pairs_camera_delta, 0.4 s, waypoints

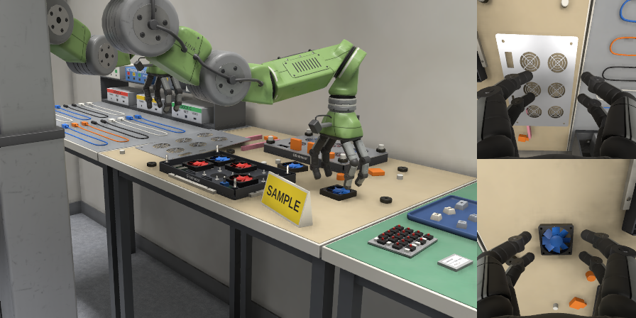R 221 39 1162, -1 97 26, -61 -21 76, 71, tips 18 -44 147, 18 43 147, -18 43 147, -18 -44 147. L -227 -160 1558, -1 96 26, -67 -20 72, 68, tips 19 42 147, 18 -42 147, -18 -42 146, -18 42 146. Base. Camera 382, 1 -97 -26

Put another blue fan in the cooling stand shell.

R: position x=-1 y=+27 z=+7 rotation rx=+0.1 ry=+0.1 rz=-0.4 grip=+1 thumb thumb_x=+0 thumb_y=+0 thumb_z=+0 index index_x=+0 index_y=+1 index_z=+0 middle middle_x=+0 middle_y=+1 middle_z=+0 ring ring_x=+0 ring_y=+0 ring_z=+0 | L: position x=+0 y=+0 z=+0 rotation rx=-0.1 ry=+0.0 rz=-0.1 grip=-1 index index_x=+0 index_y=+0 index_z=+0 middle middle_x=+0 middle_y=-1 middle_z=+0 ring ring_x=+0 ring_y=+0 ring_z=+0 | base forward=+0 left=+0 turn_left=+0.0
